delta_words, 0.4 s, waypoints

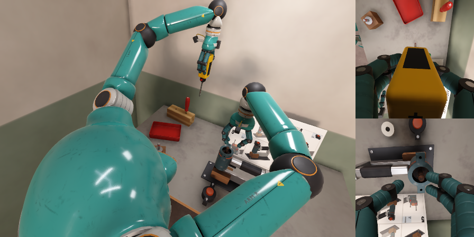R 278 493 505, -1 100 -1, -88 0 48, 34, tips 0 -26 145, 12 25 147, -12 25 147. L 154 290 769, -1 100 1, 56 0 83, 36, tips 0 28 145, 12 -25 147, -12 -25 147. Base. Camera 754, 5 61 79, 100 -8 0

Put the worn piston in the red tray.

R left 4 down 9 away 15 tipaway 0 open 1t500499500i500501500m500501500 L up 1 close 15t500477492i500519494m500519494 B500500500
